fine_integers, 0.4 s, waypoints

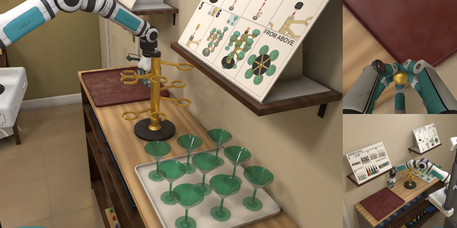R 667 375 947, 6 13 -99, 99 14 8, 11, tips 0 -12 146, 12 -4 146, 8 11 147, -8 12 146, -13 -4 146. Base. Camera 417 -1045 1587, 21 85 -49, 97 -23 4
66659,37545,94693,-20161,-23400,-2156,1134,0,-1236,14612,1192,-403,14564,827,1113,14654,-849,1210,14618,-1282,-402,14575,0,0,0

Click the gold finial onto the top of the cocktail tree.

66609,28664,107610,-20282,-24199,-1210,0,0,-91,13949,-108,97,13764,-273,-287,13554,134,-171,13636,182,68,13705,16,-3,-4
